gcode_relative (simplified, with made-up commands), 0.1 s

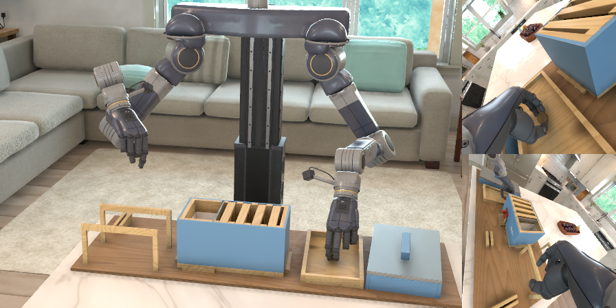R 438 -252 217, 1 1 -100, 70 72 1, 17, tips 15 25 125, 15 69 126, 6 44 74, -10 41 66, -22 39 60. L 493 275 31, 1 0 -100, -100 8 -1, 20, tips 15 -29 124, 24 -65 125, 6 -63 125, -10 -40 66, -21 -39 59. Base. Camera 2057 288 792, -94 -17 -31, -18 98 1

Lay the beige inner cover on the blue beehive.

T1 G91 G1 X0.0 Y0.0 Z0.0 A0.0 B0.0 C0.0 S17.1
T2 G91 G1 X0.0 Y0.0 Z0.0 A0.0 B0.0 C0.0 S0.2
T2 M100 (thumb) 0.3 -3.2 -1.2
T2 M100 (index) -0.1 1.5 -0.6
T2 M100 (middle) 0.1 2.2 -0.8
T2 M100 (little) 0.0 0.0 -1.0
